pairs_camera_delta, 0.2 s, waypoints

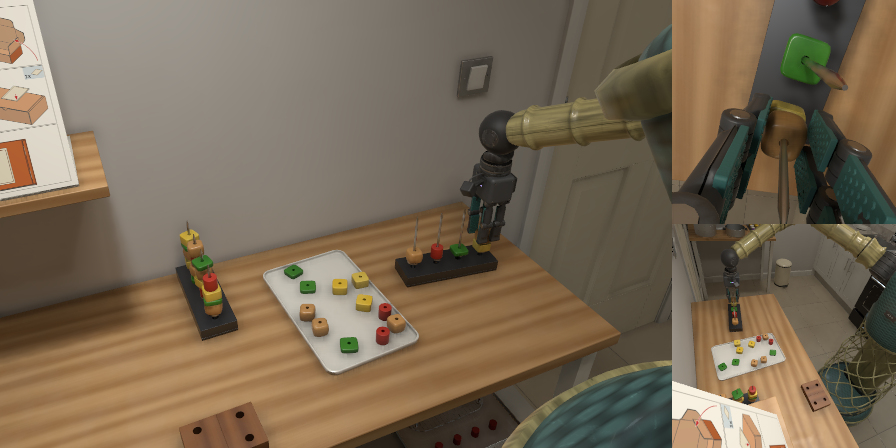R 323 12 1292, -1 83 55, -30 -53 79, 30. Base. Camera 814, 1 -83 -55

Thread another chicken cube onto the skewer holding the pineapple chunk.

position x=+0 y=+0 z=+0 rotation rx=+0.1 ry=+0.0 rz=+0.0 grip=-1 | base forward=+0 left=+0 turn_left=+0.0
